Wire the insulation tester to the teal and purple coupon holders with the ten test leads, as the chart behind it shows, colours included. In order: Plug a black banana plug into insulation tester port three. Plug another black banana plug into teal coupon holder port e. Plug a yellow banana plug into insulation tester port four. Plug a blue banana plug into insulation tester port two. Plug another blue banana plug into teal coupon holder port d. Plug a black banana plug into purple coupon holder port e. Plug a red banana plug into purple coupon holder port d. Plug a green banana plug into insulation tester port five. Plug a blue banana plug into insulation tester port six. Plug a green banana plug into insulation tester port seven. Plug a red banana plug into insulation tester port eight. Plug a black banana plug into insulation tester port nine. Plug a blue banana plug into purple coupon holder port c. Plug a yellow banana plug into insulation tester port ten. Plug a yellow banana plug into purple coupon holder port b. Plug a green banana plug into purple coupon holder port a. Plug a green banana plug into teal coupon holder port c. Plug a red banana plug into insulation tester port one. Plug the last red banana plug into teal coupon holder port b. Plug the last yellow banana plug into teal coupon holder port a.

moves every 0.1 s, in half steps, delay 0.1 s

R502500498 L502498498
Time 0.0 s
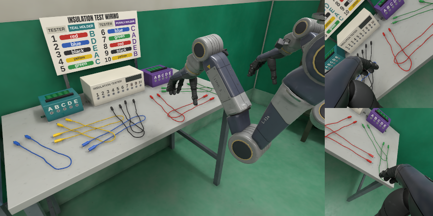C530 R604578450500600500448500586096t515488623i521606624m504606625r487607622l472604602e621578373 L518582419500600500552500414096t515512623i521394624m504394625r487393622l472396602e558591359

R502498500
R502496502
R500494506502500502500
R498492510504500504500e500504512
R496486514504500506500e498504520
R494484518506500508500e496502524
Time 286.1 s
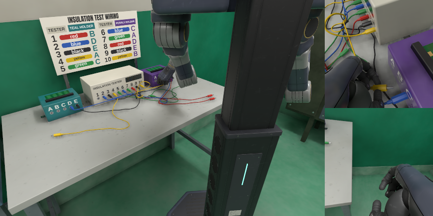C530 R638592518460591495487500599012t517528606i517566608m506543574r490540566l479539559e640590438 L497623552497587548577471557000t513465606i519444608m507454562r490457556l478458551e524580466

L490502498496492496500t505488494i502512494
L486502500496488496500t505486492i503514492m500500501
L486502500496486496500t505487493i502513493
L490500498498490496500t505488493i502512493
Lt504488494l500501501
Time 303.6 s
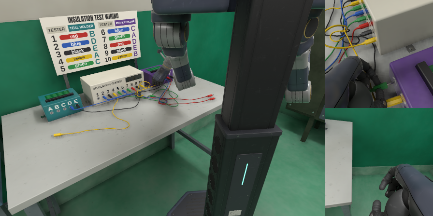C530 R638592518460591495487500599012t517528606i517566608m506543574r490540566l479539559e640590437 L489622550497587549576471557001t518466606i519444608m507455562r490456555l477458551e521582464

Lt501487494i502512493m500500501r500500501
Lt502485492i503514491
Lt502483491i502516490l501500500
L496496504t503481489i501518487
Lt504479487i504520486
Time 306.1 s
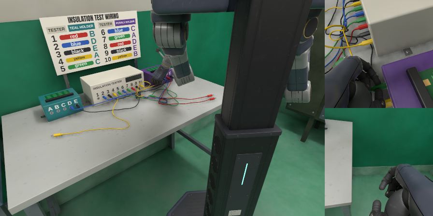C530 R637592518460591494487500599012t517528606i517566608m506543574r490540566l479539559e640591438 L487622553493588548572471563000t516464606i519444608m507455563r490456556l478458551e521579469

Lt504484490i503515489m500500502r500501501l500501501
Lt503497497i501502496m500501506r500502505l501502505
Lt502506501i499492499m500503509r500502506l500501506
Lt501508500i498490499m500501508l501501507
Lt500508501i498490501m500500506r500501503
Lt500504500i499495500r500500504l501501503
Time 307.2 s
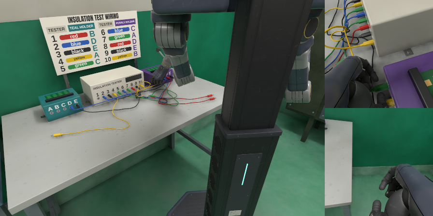C530 R638592518460591494487500599012t517528606i517566608m506543574r490540566l479539559e640590437 L487620552493588548572471563013t518473606i517433608m507457574r490459566l479461560e521579468

L529450424484490518500r500500499
L512480400482474518500e521518466
L488516384480456516500e519518464
L478538382480450514500e527512466
L476546396484454510500e536504471
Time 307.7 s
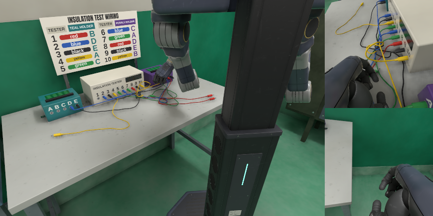C530 R638592518460591495487500599012t517528606i517566608m506543574r490540566l479539559e640590437 L489613529474591533561490578011t518472606i517434608m507457574r490460567l479461560e526584460

L485550434490470506500e530498484
L494550470494486502500e518494496
L498532492e510494502
hold
hold
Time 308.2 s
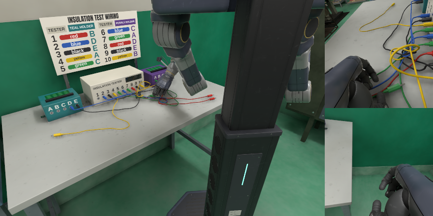C530 R638592518460591495487500599012t517528606i517566608m506543574r490540566l479539559e640590438 L486625514463591518542499591011t518472606i517434608m507457574r490460567l479461560e532584455

hold
hold
L484506508500502500500
L472514518498504500500
L472520518498504500500
L478520514
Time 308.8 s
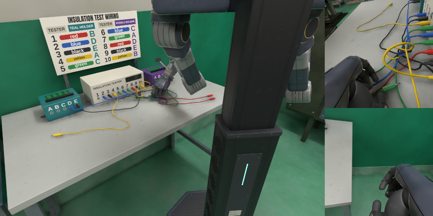C530 R638592518460591495487500599012t517528606i517566608m506543574r490540566l479539559e640591438 L483627516464592517543500590011t518472606i517434608m507457574r490460567l479461560e531583457

L490516508502504500500
L500510506502508500500
L502504506500510500500
L502502506500510500500
L502502506500510500500
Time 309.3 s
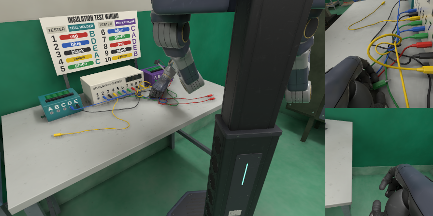C530 R638592518460591495487500599012t517528606i517566608m506543574r490540566l479539559e640591438 L481630520464591519548500588011t518472606i517434608m507457574r490460567l479461560e530583459

L502502506500512500500
L502504506500514500500
L502504504502512500500
L502502504502512500500
L502502504500512500500
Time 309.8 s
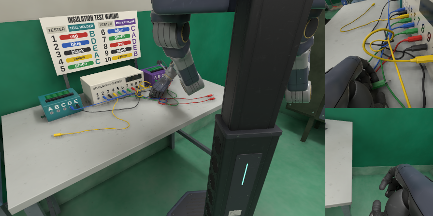C530 R638592518460591495487500599012t517528606i517566608m506543574r490540566l479539559e640591438 L482631522467591523557500582011t518472606i517434608m507457574r490460567l479461560e529584456

hold
hold
L498502500
hold
hold
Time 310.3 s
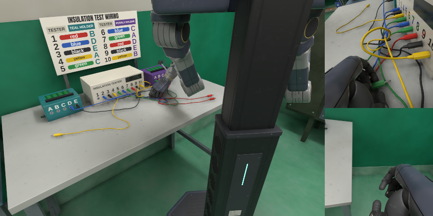C530 R638592518460591495487500599012t517528606i517566608m506543574r490540566l479539559e640591438 L482632523468591525562500579011t518471606i517434608m507457574r490460567l479461560e529585455

Lt499501501
Lt500497500i501504500
Lt500496500i501505500
hold
Lt500497500i500505500
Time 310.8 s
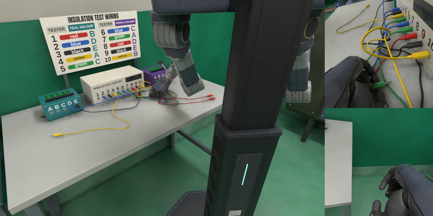C530 R638592518460591495487500599012t517528606i517566608m506543574r490540566l479539559e640591438 L482632523468591525562500579009t518470606i518436608m507457574r490460567l479461560e529585455

Li500505500
Li500505500
Lt499498500i500503500
Lt500497498i501505497m500500499r500500499
Lt501488494i502513493m500500497r500500497l500500498
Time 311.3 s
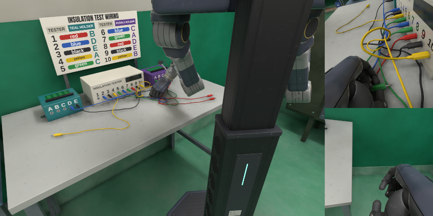C530 R638592518460591495487500599012t517528606i517566608m506543574r490540566l479539559e640591438 L482631523468591525562501579003t518467606i518441608m507457574r490460567l479461560e529585455

Lt503480488i505520487
L500500496t503479487i505520486m500500497r500500497l501500497
L504488490t503479487m500500497r500500497
L508472482500496500500i504519487m500500497r500500497l501499497
L507456458500490500500t502481488i504518488m500500497r500500497
